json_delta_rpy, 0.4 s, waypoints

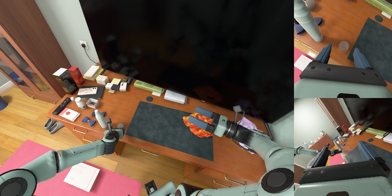R 186 -366 341, 89 44 -12, 37 -85 -39, 94. L 424 -37 96, 66 -29 -69, -40 -92 0, 70. Camera 23 -36 805, 57 -30 -76, -47 -88 0

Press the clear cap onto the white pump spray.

{"right": {"position": {"x": 0.5, "y": -0.1, "z": -0.1}}, "left": {"position": {"x": 30.6, "y": -20.5, "z": -56.3}, "rotation": {"roll": 0.2, "pitch": -0.5, "yaw": 0.4}, "grip": 0.71}}
